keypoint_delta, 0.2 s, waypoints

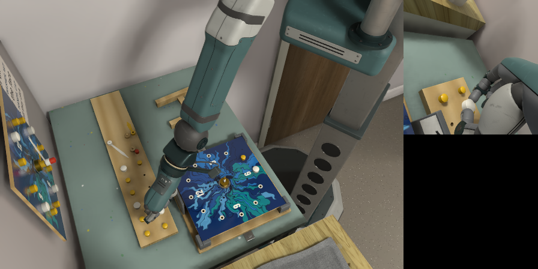R -110 787 347, -13 99 4, -60 -5 -80, 5, tips 18 32 106, 18 61 108, 7 44 66. Base. Camera 840, 0 80 60, 100 1 0

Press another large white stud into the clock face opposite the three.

R537470484496501496504501502t500501499i500496498m500500501 B500500500
